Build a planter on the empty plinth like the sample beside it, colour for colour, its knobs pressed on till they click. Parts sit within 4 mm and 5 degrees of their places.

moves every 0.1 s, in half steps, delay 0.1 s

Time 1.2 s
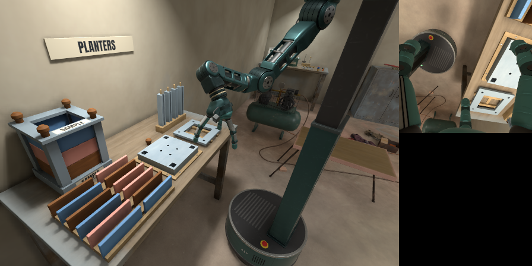C530 R523595409500600500428500569148t500416653i573542653m427542653e568548451

hold
B500500503
B501500512
B501500525
B502500538
R502500498 B502500548
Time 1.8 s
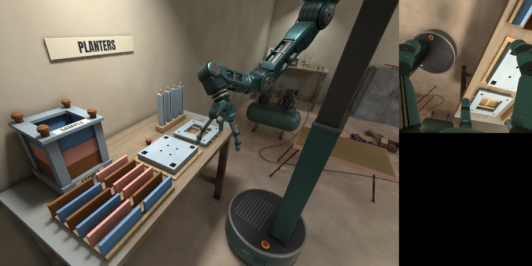C530 R526595404500600500424500565148t500416653i573542653m427542653e568548449

B503500557
R502500498 B503500565
B504500571
B504500574
R500500500 B504500576
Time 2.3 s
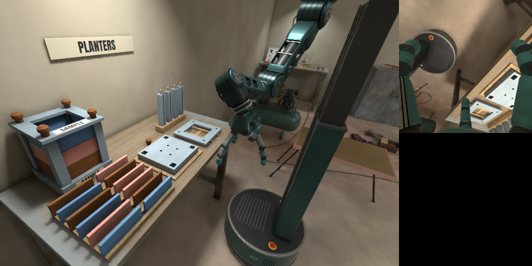C530 R542595380500600500411500545148t500416653i573542653m427542653e572548435

B504500575
B504500574
B503500569
B503500563
B503500554
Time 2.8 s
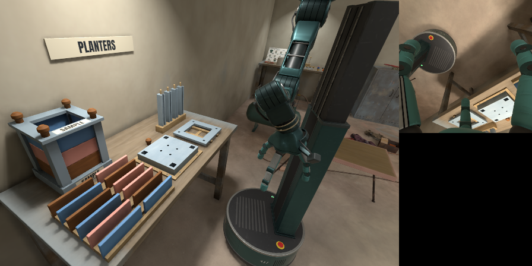C530 R567595359500600500402500519148t500416653i573542653m427542653e581548420

B502500544
R497500501 B502500534
B501500522
B501500510
R498500503 B506500502
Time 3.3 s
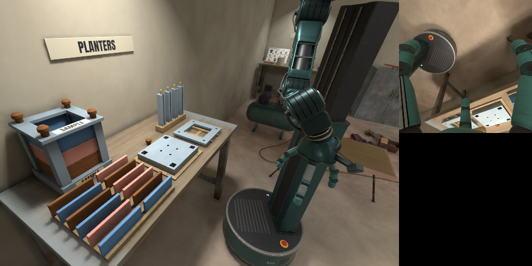C530 R581595351500600500400500506148t500416653i573542653m427542653e588548413

B519500499
B533500500
B545500501
B554500501
B557500501
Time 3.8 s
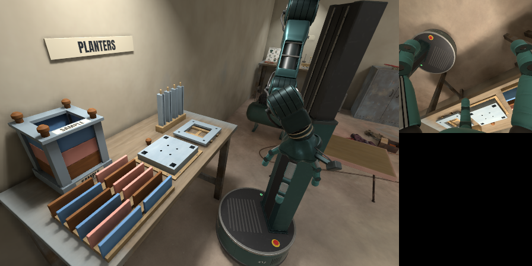C530 R566595353499600500400499506148t500416653i573542653m427542653e575548414

R498500499 B555500502
B549500502
B540500501
B526500500
B511500500
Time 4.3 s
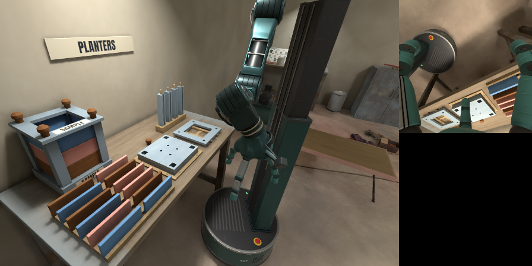C530 R538595354500600500400500505148t500416653i573542653m427542653e547548415

R507498500
hold
hold
hold
hold
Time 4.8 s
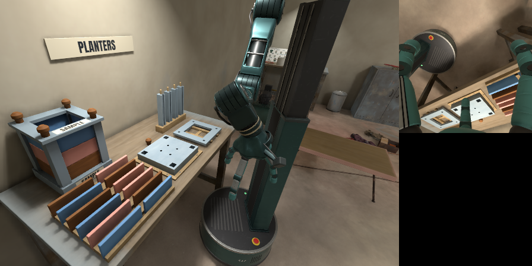C530 R539594354500600500400500505148t500416653i573542653m427542653e544548415

hold
hold
hold
E499500
E485500
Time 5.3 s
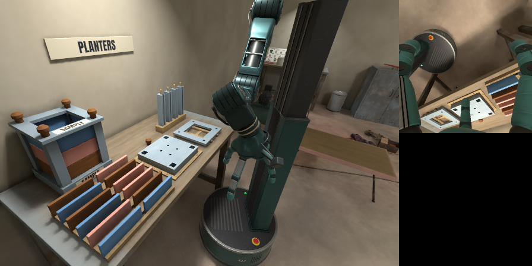C530 R538595354500600500400500505148t500416653i573542653m427542653e544548415

E459500
E425500
E394500
E372500
E365500
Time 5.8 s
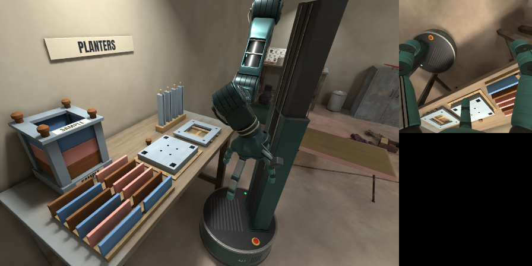C530 R537595354500600500400500505148t500416653i573542653m427542653e544548415

E371500
E392500
E424500
hold
hold
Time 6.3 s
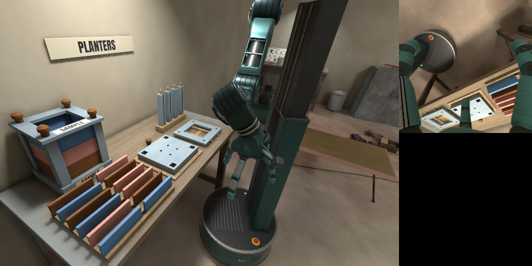C530 R537595354500600500400500505148t500416653i573542653m427542653e544548415

hold
hold
hold
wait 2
R487504516500512500500t500505500i496498500m504498500
R472510534500526500500t500510500i491495500m509495500
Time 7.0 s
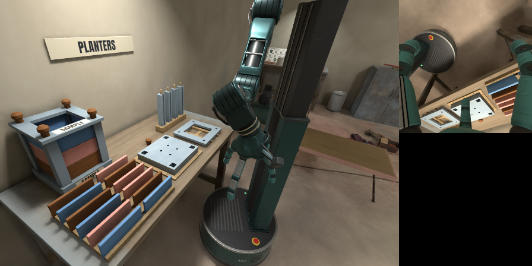C530 R538595354500600500400500505148t500416653i573542653m427542653e544548415

R457516555500538500500t500512500i490494500m510494500
R445520570500548500500t500510500i491495500m509495500
R435524582500558500500t500507500i491495500m509495500
R428526591500562500500t500505500i491495500m509495500
R425524595500562500500t500505500i491495500m509495500
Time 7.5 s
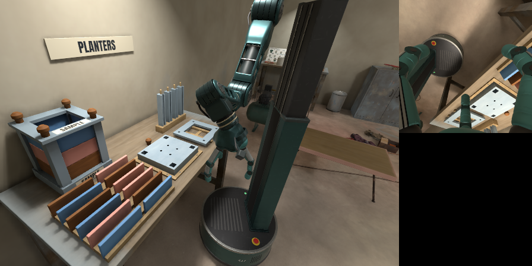C530 R525599369500600500410500543122t500431653i560535653m440535653e542558431

R425524595503562501500t500506500i491495500m509495500
R425524597503562501500t500507500i490494500m510495500
R425524597503562501500t500508500i490494500m510494500
R425522597503562501500t500508500i490494500m510494500
R425522597503562501500t500508500i490494500m510494500
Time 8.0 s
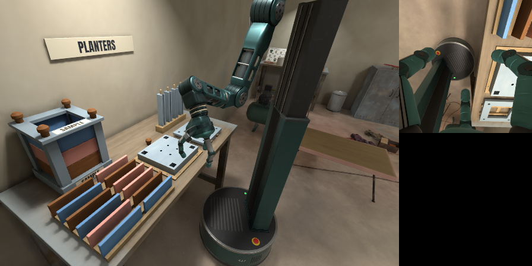C530 R504606396501600501450500587094t500440653i546526653m454527653e544566451

R425524597503562501500t500508500i490494500m510494500
R425524597503560501500t500508500i490494500m511494500
R425524595503560501500t500511500i495497500m505497500
R425522595503562503500t500512500i495497500m505497500
R425522597501562504500t500512500
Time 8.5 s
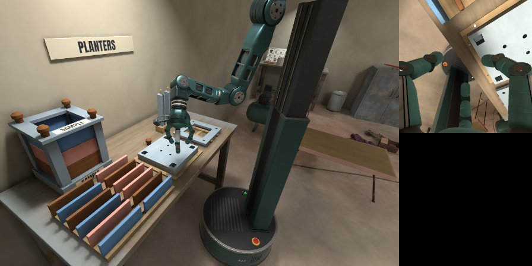C530 R483612423502600501507499600064t500453653i532519653m468518653e544568462

R427524596501560502500t500504499i493496498m507496498
R425524597501560502500t500512496i482490493m518490493
R425522595501560504500t500504499i497498499m503498499
R423522595503562503500t500501501i505503502m495503502
R423522597503562501500t500497502
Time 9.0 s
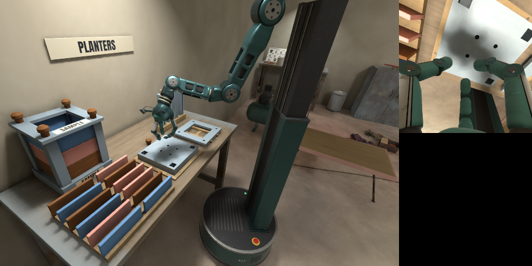C530 R463619449501600500562499579034t500469650i519511649m481511649e539567468

R425522597501560502500
R426522594501560504500
R433520587501556504500m499501500
R439516576501548502500
R453512556501538502500
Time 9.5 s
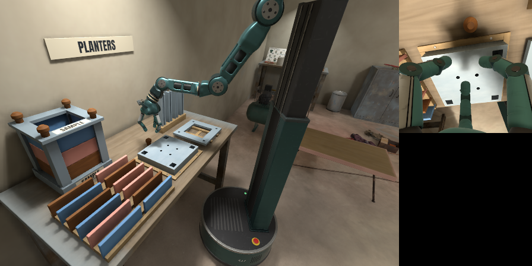C530 R443625476501600500595499532051t500466652i529517653m471517653e525561474

R465508539501526502500
R482504520501514502500
hold
hold
hold
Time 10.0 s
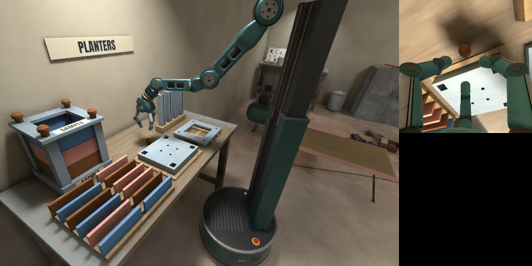C530 R436627485500600499599500511052t500466652i529517653m470517653e517555478

R500500500
R500510500e500510500
R500526500e500528500
R500542500e500540500
R500548500e498542501
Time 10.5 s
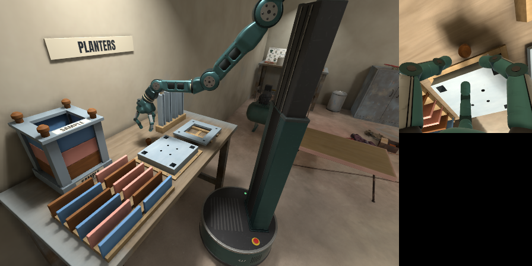C530 R436630485500600500599500511052t500466652i529517653m470517653e517558478

R497544499e497540499
R500536500e500542500
R500522500e502532499
hold
hold
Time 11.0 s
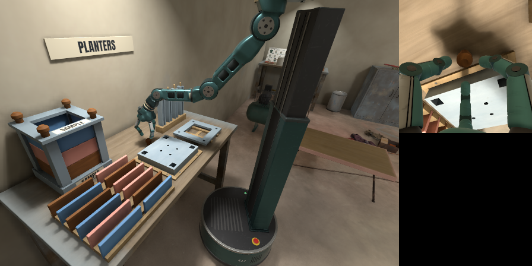C530 R436641485500600500599500511052t500466652i529517653m470517653e517569478

hold
hold
R500500500
R500510500t500505500i495497500m505497500
R497530499
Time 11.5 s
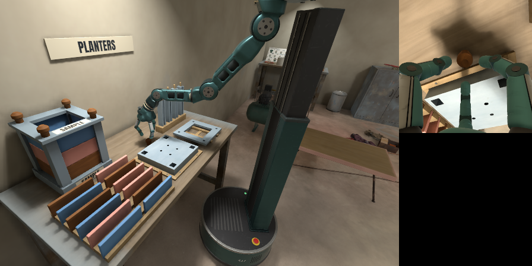C530 R436641485500600500599500511051t500466652i529517653m471517653e517569478

R497542499t500505500i495497500m505497500
R499542498t500505500i495497500m505497500
R500532500t500505500i495497500m505497500
R500518500t500505500i495497500m505497500
R500508500t500505500i495497500m505497500
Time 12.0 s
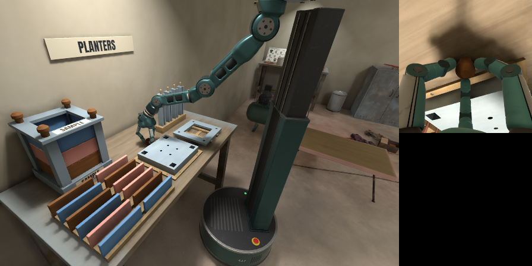C530 R435650485500600500599500511034t500474652i521512653m478513653e513566478

Rt500505500i495497500m505497500
Rt500503499i495497498m505497498
Rt500508496i488493494m512493494
Rt500514493i481489489m518489489
Rt500515493i480488489m519489489
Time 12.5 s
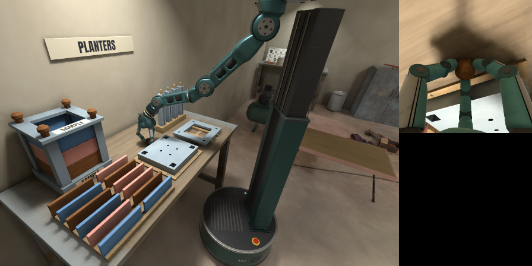C530 R435651485500600500599500511028t500477652i519511653m481511653e512565478

hold
R500496500i481489489e500494500
R500484500e500482500
R498466501e500468500
R500454500e504464499
R502448499e508464499
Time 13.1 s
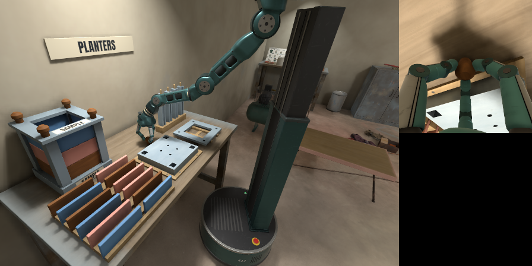C530 R435647485500600500599500511027t500477652i519511653m481511652e512562478

R500450500e506462498
R500458500e500460500
R500460500e500458500
R500464500e496456500
R500476500e490452502
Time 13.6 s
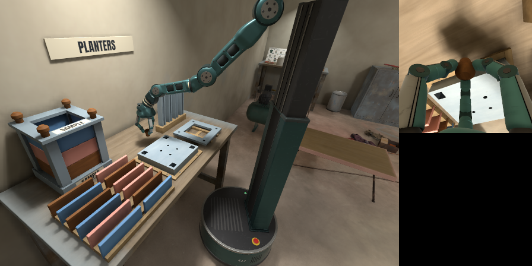C530 R435634485500600500599500511027t500477652i519511653m481511652e513551478

R500490500
hold
hold
hold
hold
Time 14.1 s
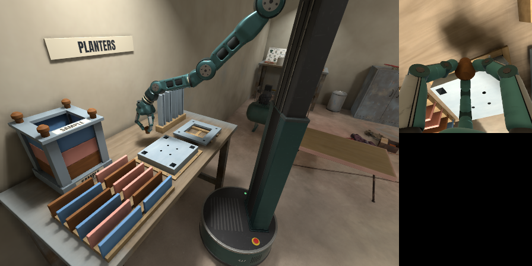C530 R435631485500600500599500511027t500477652i519511653m481511652e512545478

R515490505503502501500
R533484513506506504500
R556488524508512505500
R575492534511516507500
R589500543511520507500
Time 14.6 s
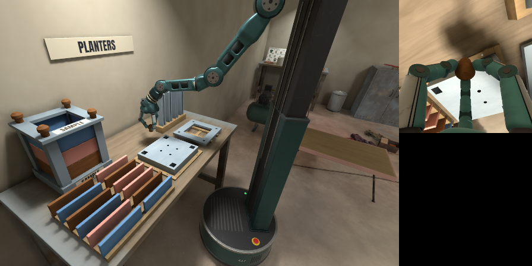C530 R442629488497600504600503507027t500477652i519511653m481511652e524553477

R595506554511524507500
R594510563507526506500
R591510571502526506500
R585512579499528503500
R580514583497528499500
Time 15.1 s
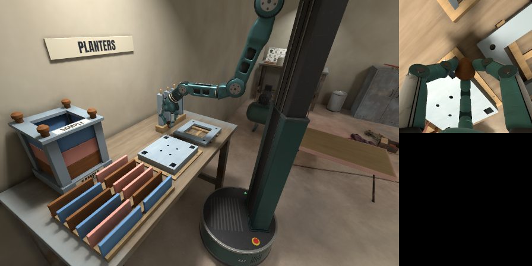C530 R467630504493599511598509485027t500477652i519511653m481511652e551563475

R577514584496528500500
R576512587496530500500
R574512590495530498500
R574514590493530498500
R574514590493530498500
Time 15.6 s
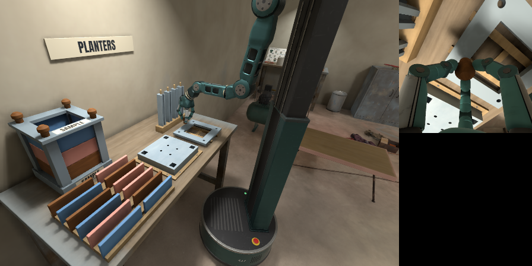C530 R489634527495600508590508458027t500477652i519511653m481511652e559565476

R572514590495530498500
R572518590497530497500
R572520588497530497500
R569524585497530497500
R565528580497528497500i481488489m518489490
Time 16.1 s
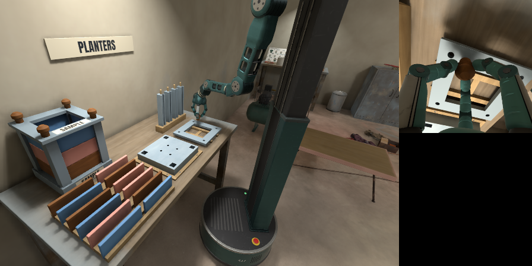C530 R509638552498600503574503433027t500477652i519511653m481511652e557563485

R555532567497522497500i481488489m518489490
R541536553497518499500i482488489m518489490
R524536529499512498500i482488489m518489490
R509534512i482488489m518489490
R501520502i482488489m518489490
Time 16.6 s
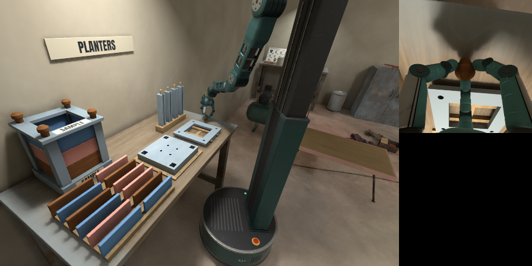C530 R523648568499600499560500420027t500477652i519511652m481511652e555559500

Ri482488489m518489490
Ri482488489m518489490
R502500499i482488490m518489490
Ri482488490m518489490
Rt500511496i486490493m514491493
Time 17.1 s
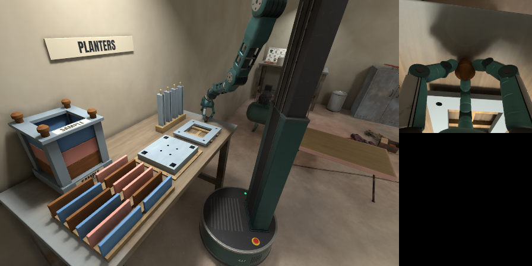C530 R523650568500600500560500420027t500477652i519511652m481511652e554558502

R500502500t500504499i495497498m505497498
Rt500499500i501500500m499500500
Rt500499500
Rt500498500i501501500m499501500
R500498500t500498500i502501500m498501500
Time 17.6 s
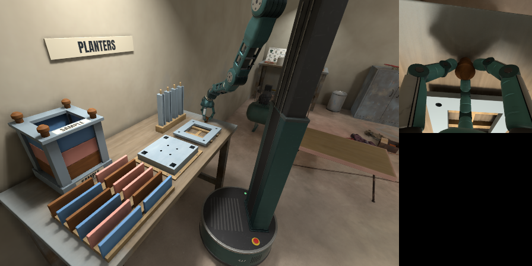C530 R523651568500600500560500420032t500475653i520512653m479512653e554558502

R500494500t500494499i506503499m494503499
R499486498t500494500i506504500m494504500
R500476500t500496500i505503500m495503500
R500464500
R497456497500498500500
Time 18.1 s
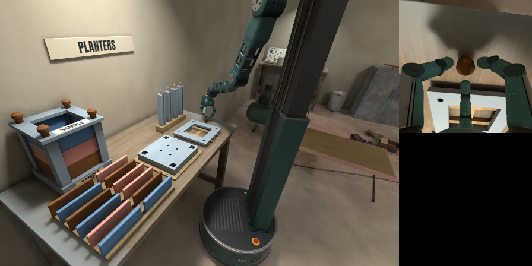C530 R523646568500600500560500420045t500469652i526515653m473515653e555559500

R483446489500488500500
R466434479500478500500
R448426468501466502500
R436422460499458503500
R431420458498454501500
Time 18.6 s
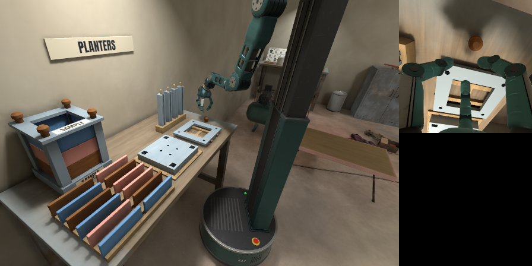C530 R514629563499600501575501433046t500469652i527516653m473516653e556561492

R427422455500452500500
R427424455501452502500
R425422455499452503500
R424424456499452503500
R422424457501452502500
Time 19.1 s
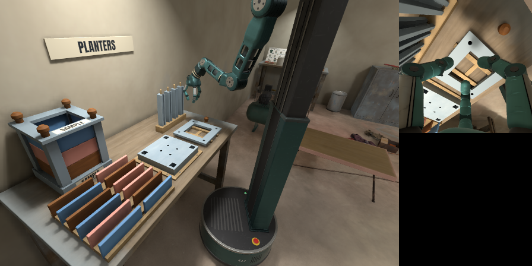C530 R494607551498600501596502473046t500469652i527516653m473516653e551561492

R422426457500452500500
R420428458500452500500
R418434458500452500500
R414438458500452500500
R410444459499452498500
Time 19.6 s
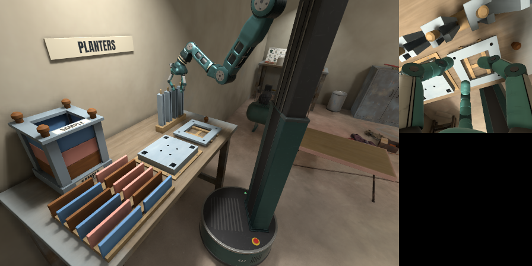C530 R472588538498600501598502519046t500469652i527516653m473516653e538555498

R411452461499454498500
R416470465499460498500
R429488471497466499500
R455510483497478499500
R478524493500488500500
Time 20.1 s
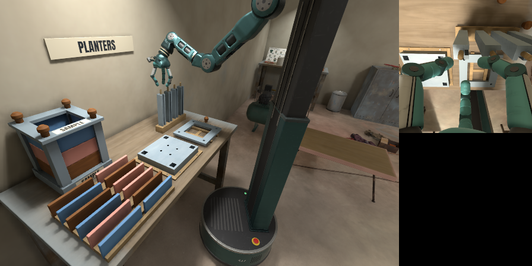C530 R450580529500600500584500554046t500469652i527516653m473516653e518542503

R495518498
hold
hold
R500512500t500505500i495497500m505497500
R499524498
